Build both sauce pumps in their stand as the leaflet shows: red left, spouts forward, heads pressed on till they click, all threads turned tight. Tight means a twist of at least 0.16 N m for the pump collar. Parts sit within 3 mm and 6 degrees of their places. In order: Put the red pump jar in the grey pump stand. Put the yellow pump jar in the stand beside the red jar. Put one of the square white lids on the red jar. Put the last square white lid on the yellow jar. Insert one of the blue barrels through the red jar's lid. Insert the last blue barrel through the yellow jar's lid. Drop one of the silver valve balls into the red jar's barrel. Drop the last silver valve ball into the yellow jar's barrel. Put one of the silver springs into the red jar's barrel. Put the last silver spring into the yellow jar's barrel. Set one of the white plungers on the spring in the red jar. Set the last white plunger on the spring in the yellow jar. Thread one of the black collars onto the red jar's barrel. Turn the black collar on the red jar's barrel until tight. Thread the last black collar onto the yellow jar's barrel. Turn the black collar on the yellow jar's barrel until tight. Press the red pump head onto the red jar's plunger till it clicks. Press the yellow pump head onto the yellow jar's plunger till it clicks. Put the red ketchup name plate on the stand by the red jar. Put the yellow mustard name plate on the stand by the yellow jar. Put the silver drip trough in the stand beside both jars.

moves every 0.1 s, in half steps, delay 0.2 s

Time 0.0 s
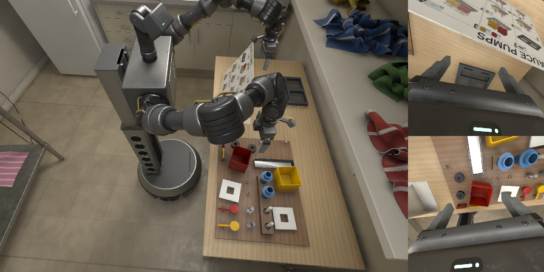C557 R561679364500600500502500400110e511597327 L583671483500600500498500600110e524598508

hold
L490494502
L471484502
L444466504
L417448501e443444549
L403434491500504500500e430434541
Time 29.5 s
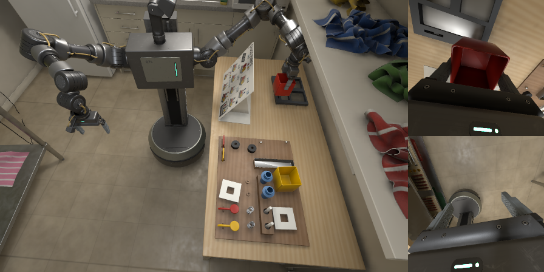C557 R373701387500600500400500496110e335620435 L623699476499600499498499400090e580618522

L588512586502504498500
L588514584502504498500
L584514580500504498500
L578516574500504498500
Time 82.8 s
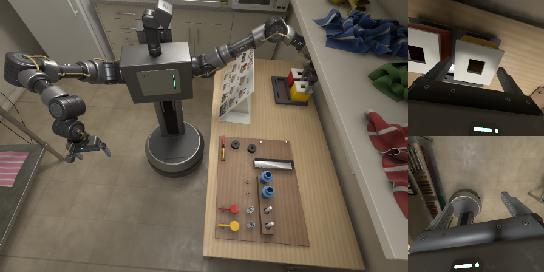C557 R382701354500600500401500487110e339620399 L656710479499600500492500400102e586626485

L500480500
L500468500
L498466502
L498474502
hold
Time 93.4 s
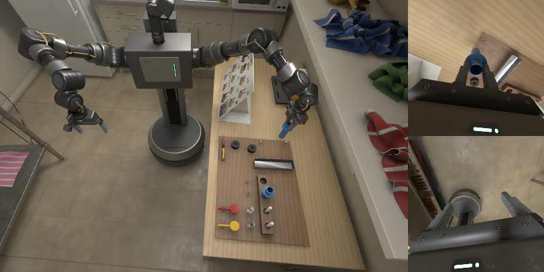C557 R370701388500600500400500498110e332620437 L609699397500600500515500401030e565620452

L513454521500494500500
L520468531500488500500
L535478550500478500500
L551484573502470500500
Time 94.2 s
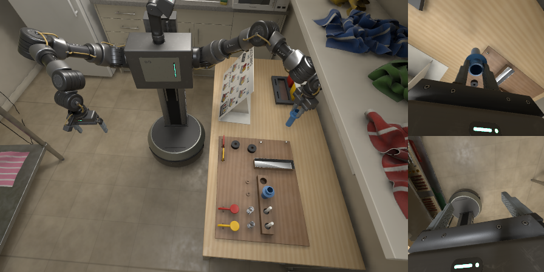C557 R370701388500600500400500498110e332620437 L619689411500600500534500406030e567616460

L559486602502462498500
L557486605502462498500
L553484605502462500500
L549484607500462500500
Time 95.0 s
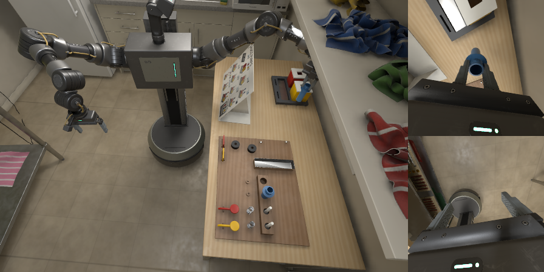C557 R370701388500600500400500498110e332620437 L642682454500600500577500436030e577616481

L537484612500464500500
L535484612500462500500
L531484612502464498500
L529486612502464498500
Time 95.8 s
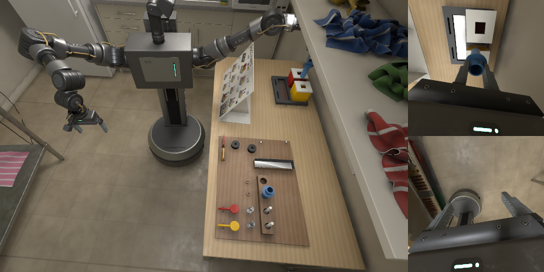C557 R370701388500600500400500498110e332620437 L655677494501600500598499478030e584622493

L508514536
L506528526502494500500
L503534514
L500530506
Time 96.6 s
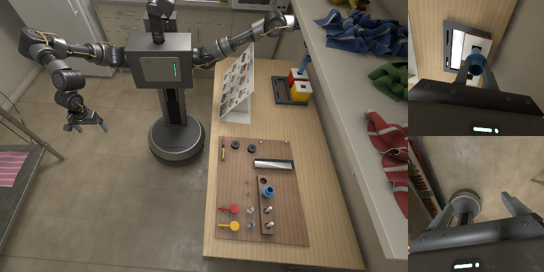C557 R370701388500600500400500498110e332620437 L658683509501600500600499494030e588627500

hold
hold
hold
hold
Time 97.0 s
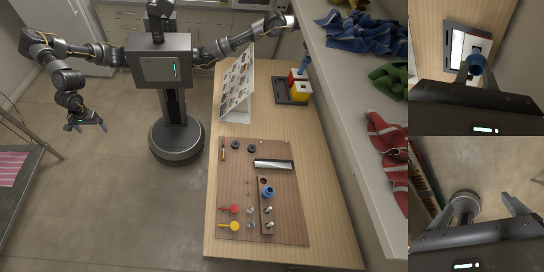C557 R370701388500600500400500498110e332620437 L658684509501600500600499494030e588627500

L500500502
L502502504
L502506502
L500508502
L500510500
L498508500
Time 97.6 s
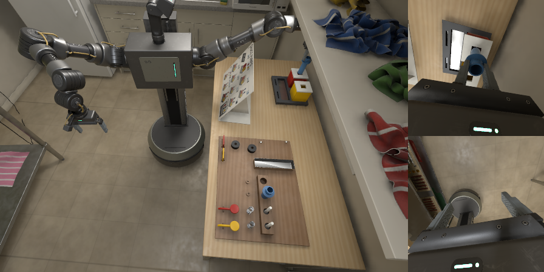C557 R370701388500600500400500498110e332620437 L658685509501600500600499494030e588628501

hold
L500500500
hold
hold
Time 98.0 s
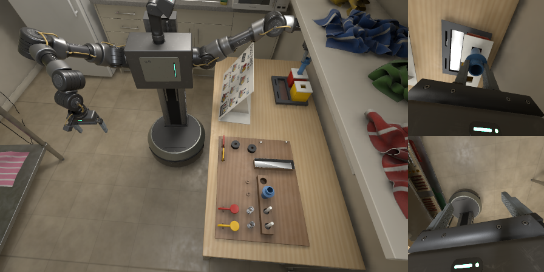C557 R370701388500600500400500498110e332620437 L658686509501600500600499494030e588628501

hold
L498514500
L498532500
L500550500
L500558500
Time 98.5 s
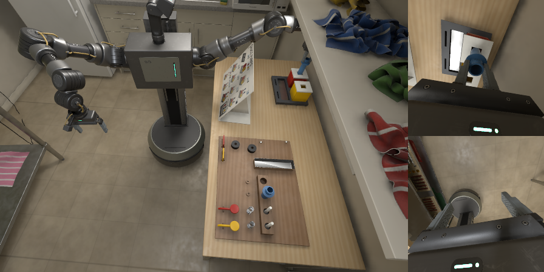C557 R370701388500600500400500498110e332620437 L658688509501600500600499494030e589628502

L500560500500502500500
L498558500
L500546500
L500534498
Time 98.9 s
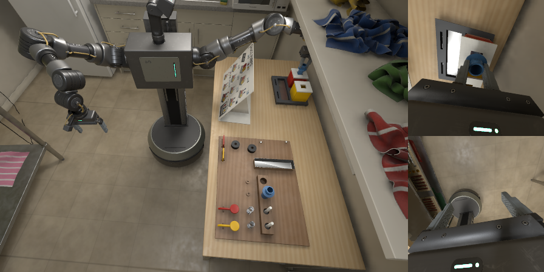C557 R370701388500600500400500498110e332620437 L658699509500600500600500493030e590631507

L498524498
L498516500
L500508502
hold
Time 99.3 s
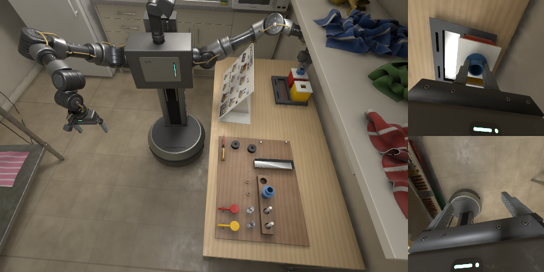C557 R370701388500600500400500498110e332620437 L658706509501600500600499493030e591634511

hold
hold
L498500500500500500512
hold
hold
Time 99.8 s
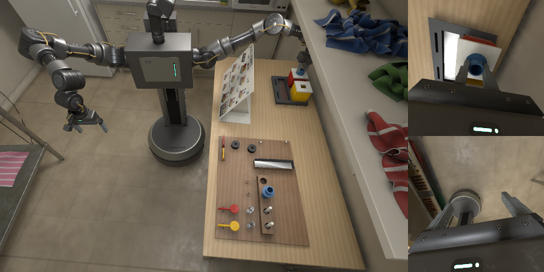C557 R370701388500600500400500498110e332620437 L658706509501600500600499493030e591635511

L500498500
L500492500
L500482500
L500470500
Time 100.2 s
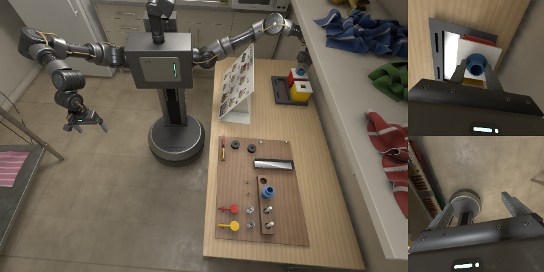C557 R370701388500600500400500498110e332620437 L658706509501600500600499493042e591635511

L500460500
L500460500
L498468500
L500480500
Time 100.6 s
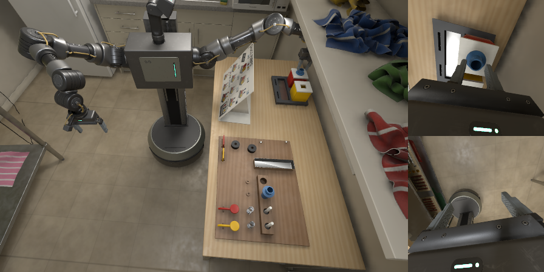C557 R370701388500600500400500498110e332620437 L658700509501600500600499493042e591633509

L500492500
hold
hold
B504500497
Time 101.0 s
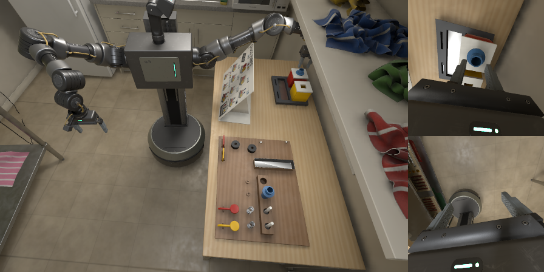C557 R370701388500600500400500498110e332620437 L658697509501600500600499493042e590631506

B515500487
B530499472
R497506492 L499500488 B544498457
L497498484 B554497449
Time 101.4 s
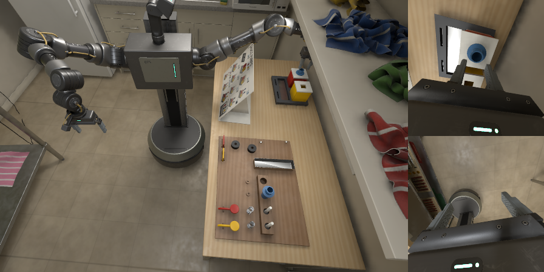C557 R368700387500600500400500499110e332620436 L658697503501600499600499491042e590631503

B559497447
R496500501 L498496498 B557497448
B550497455
B539498466
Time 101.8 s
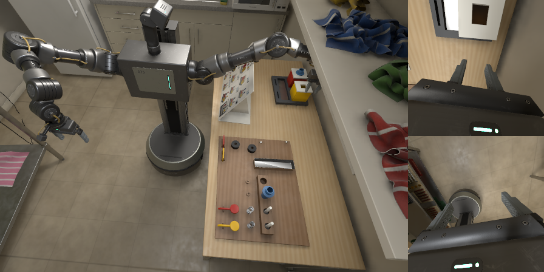C557 R348701375500600500401500513110e321620431 L652697448501600500597500477042e586631463

L500500506 B523499481
R504496505 L503500510
L504500513
R506494506
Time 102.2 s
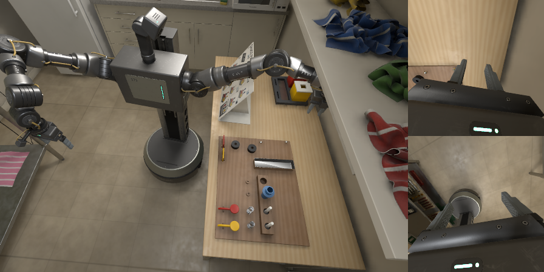C557 R336702369500600501403500522110e312620427 L645697415501600501595499469042e579631431

hold
hold
hold
R499498503
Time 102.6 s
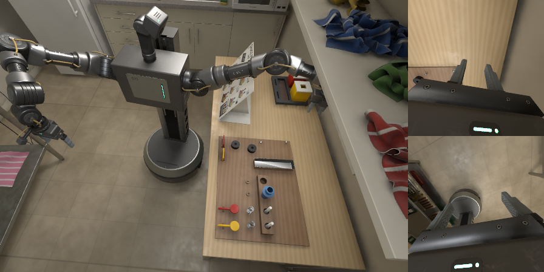C557 R337701370500600500402500522110e312620427 L646697417500600500595499469042e579631432

hold
hold
hold
hold
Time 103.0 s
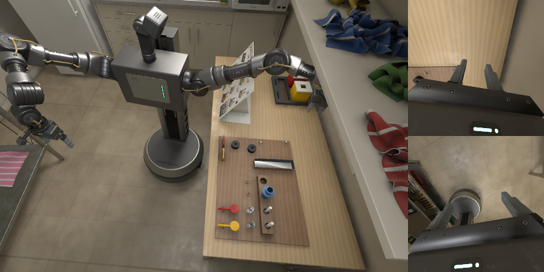C557 R337701370500600500402500522110e312620427 L646697418501600500595499469042e579631432

L497480497
L490464488500500500508
L470458459500498500500
L448470428500494500500
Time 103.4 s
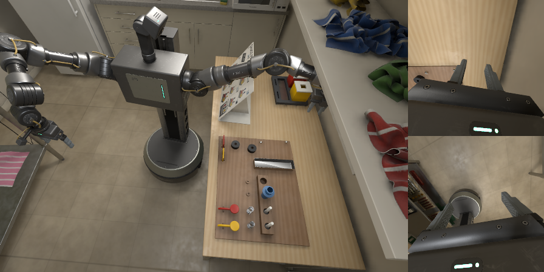C557 R337701370500600500402500522110e312620427 L645694417501600500595499469042e578629430

L433484408500494500500e471458495
L427496402500494500500e474464498
L427502402500494500500e475468493
L426504400498492501500e477476482
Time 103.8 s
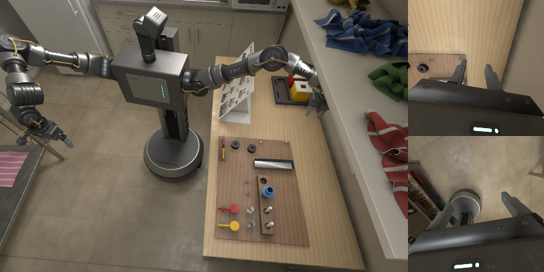C557 R337701370500600500402500522110e312620427 L636690403501600500596499472042e574624428

L425504398499492503500
L424504398499492503500
L426504400498494501500
L426504400498494501500
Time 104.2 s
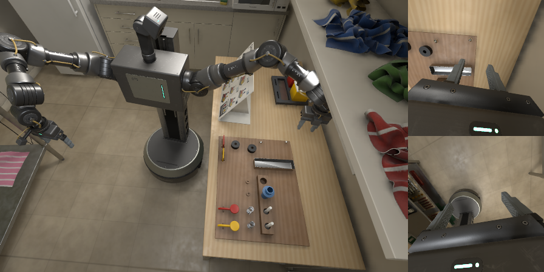C557 R337701370500600500402500522110e313620427 L619691381501600500597499477050e569619423

L426504400498494501500
L425504398501492502500
L425504398501492502500
L425504398499494503500
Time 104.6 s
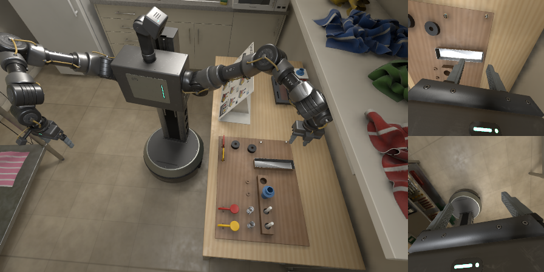C557 R337701370500600500402500522110e313620427 L605692362501600500598499482050e564619413

L425504398498494501500
L426504400498494501500
L428504399498492501500
L427504397498492501500
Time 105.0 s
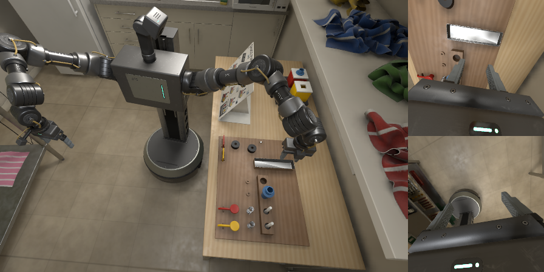C557 R337701370500600500402500522110e313620427 L591692343501600501599500486050e556620398

L429504403498494501500
L434506412498494501500
L452520434
L468534453
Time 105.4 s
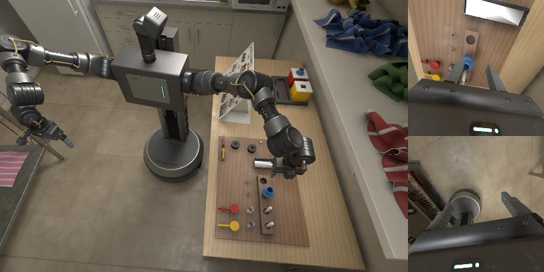C557 R337701370500600500402500522110e312620427 L579693326500600500600500490050e547624386

L486542477
L496536493
L500524500
L500512500500500500500
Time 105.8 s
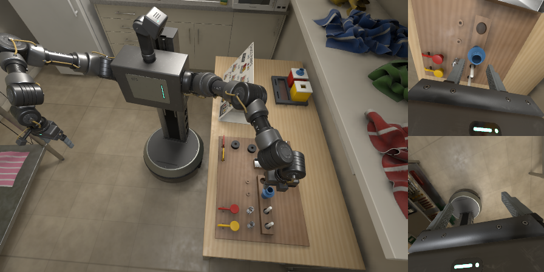C557 R337701370500600500402500522110e312620427 L573700318500600500600500492050e542629378

hold
L500502500
hold
hold
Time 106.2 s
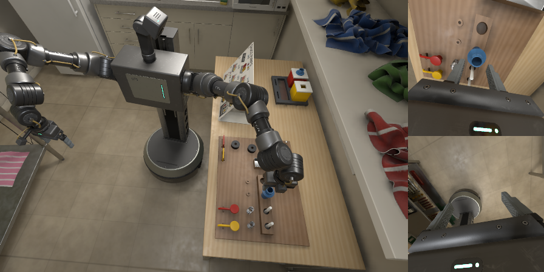C557 R337701370500600500402500522110e312620427 L573702318500600500600500492050e543631378

hold
hold
L501516502
L504532505
L504542505
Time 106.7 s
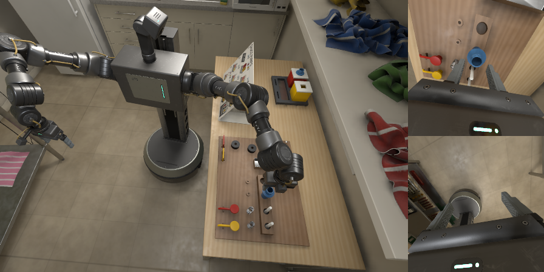C557 R337701370500600500402500522110e312620427 L573702318500600500600500492050e543631378

L503538501
L500528500
L498516501
L498506501
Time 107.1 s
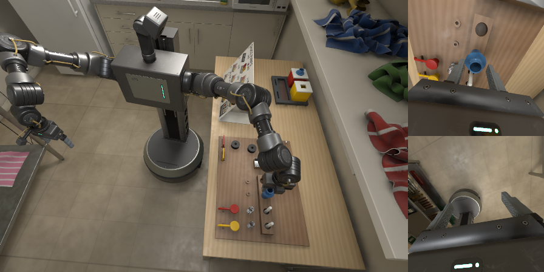C557 R337701370500600500402500522110e312620427 L573709318500600500600500492050e547633379

hold
hold
L500500500500498500472
hold
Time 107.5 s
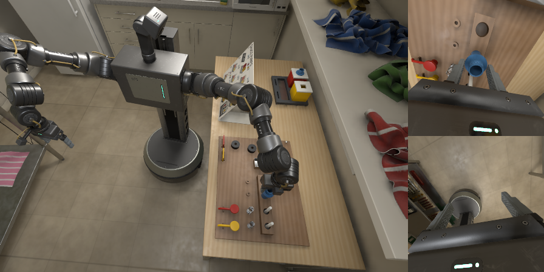C557 R337701370500600500402500522110e312620427 L573711318500600500600500492050e548634379

hold
hold
hold
hold
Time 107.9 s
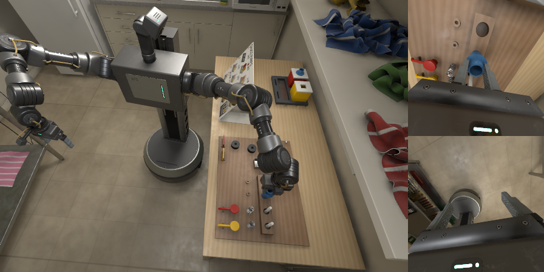C557 R337701370500600500402500522110e312620427 L573711318500600500600500493030e548634379

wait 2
L500486500
L500470500
L500452500
L498444501
L498452501
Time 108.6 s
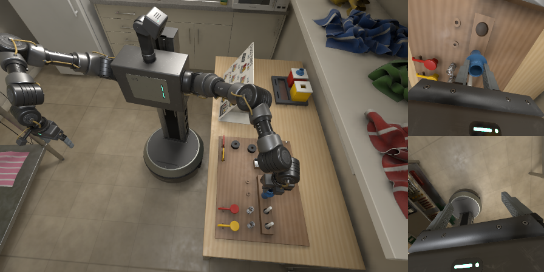C557 R337701370500600500402500522110e313620427 L573708318500600500600500493030e546632379

L500468500
L503486501
hold
hold
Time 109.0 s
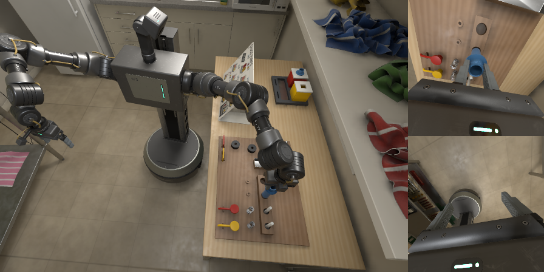C557 R336701370500600500402500522110e313620427 L573700318500600500600500493030e543630378

L498498501
hold
hold
L500500500 B499500501
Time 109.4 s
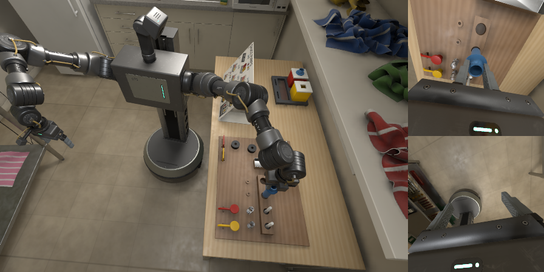C557 R337701370500600500402500522110e313620427 L573699318500600500600500493030e543630378

B492500508
B478500520
L506498506 B462499531
R507490511 L510496514 B450499536
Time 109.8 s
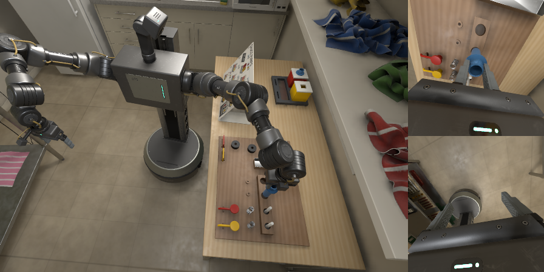C557 R339702369500600501402500519110e315620426 L577700323501600501600499495030e547630386

R505492513 B443499542
L500494508498500500500 B442499545
B447499543
L497502494 B456500537
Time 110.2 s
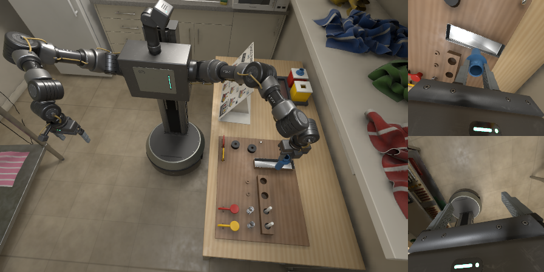C557 R358700380500600500400500507110e326620432 L600699364500600500600500508030e562630423

R499502494 B470500525
B486501512
R494504494 L493500490
hold
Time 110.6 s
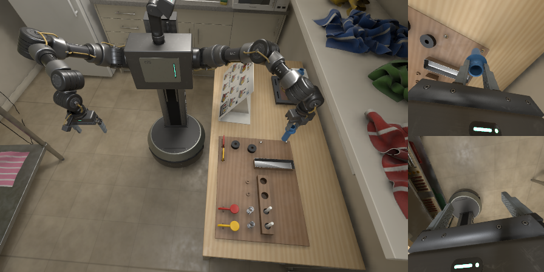C557 R370700389500600500400500497110e333620437 L613699397500600499598500517030e568630447

hold
hold
hold
hold
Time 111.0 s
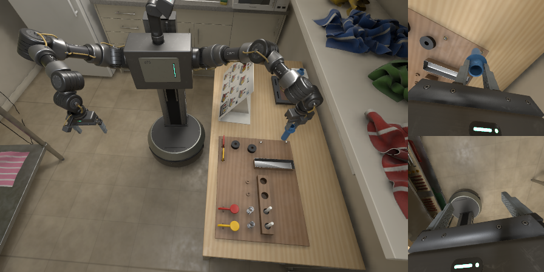C557 R369701387500600501400500498110e332620437 L611700394500600500599500517030e567630446

hold
hold
R500500500
hold
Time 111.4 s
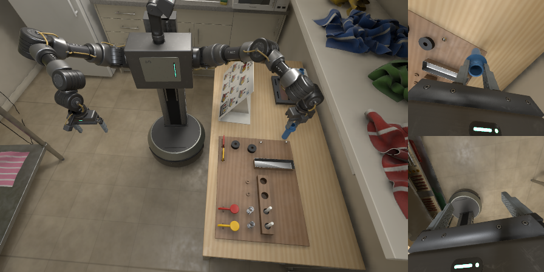C557 R370701388500600500400500497110e332620437 L612700395500600500598500517030e568630446

B500500500
L500496500
L500492500
L505470510
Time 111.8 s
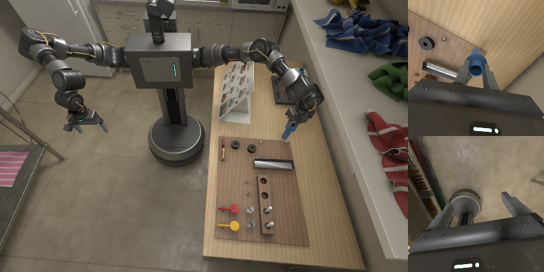C557 R370701388500600500400500497110e333620437 L612699396500600500598500518030e568630446

L509448521
L525442551500504500500
L539456580500508500500
L550472599500510500500
